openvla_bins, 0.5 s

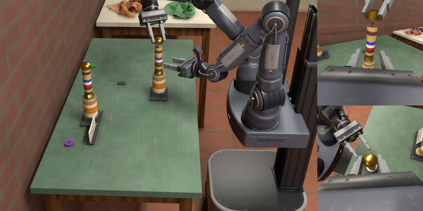R -2 -276 1713, 23 97 -9, -94 20 -29, 38. L 53 -179 1726, -78 -23 59, 62 -45 65, 50. Base. Camera 1760, 0 -83 -56

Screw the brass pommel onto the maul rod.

129 136 134 128 161 151 3 132 120 140 127 74 91 115 128 128 128
